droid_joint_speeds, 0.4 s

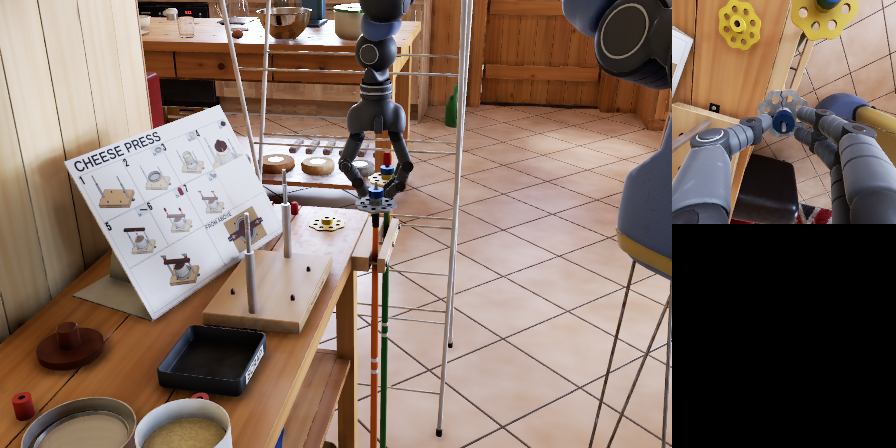R joints 18 117 -31 138 -64 10 -27, 375 -574 141, -1 1 -100, -91 42 1, 30, tips 0 -27 177, 15 25 178, -15 25 178. Torso joints 638. Base. Camera 1031 536 630, -42 -82 -40, -89 46 -1

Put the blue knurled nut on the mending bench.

[0.05, -0.02, -0.01, 0.02, -0.04, -0.03, 1.80, 0.84, 0.000, 0.000, 0.000, 0.000, -0.010, 0.000, 0.000, -0.012, 0.000, 0.000, 0.000, 0.000, 0.000]
